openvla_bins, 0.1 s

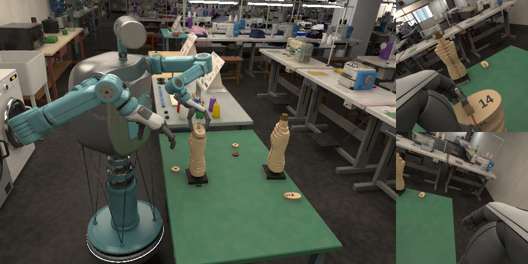R -133 25 906, 5 71 70, 95 18 -25, 96, tips 15 -11 123, 21 103 125, 4 104 125. L 1 -20 1319, 2 99 17, -98 5 -20, 45, tips 16 -19 124, 21 -79 125, 4 -79 125. Base. Camera 866, 4 -89 -46

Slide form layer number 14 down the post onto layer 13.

128 128 128 128 128 128 255 128 128 128 128 128 128 128 128 128 128 130 129 128 128 128 82 128 128 128 128 128 128 128 128 128 128 128 128
